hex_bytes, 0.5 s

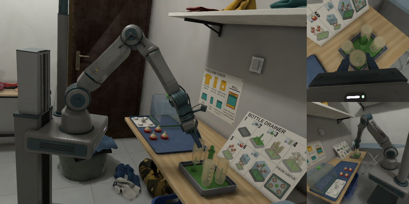R 271 461 987, 55 82 -14, -25 0 -97, 46. Base. Camera 625, 4 29 96, 99 -12 0

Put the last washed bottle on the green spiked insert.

73C7FF92280680A804A88800800800
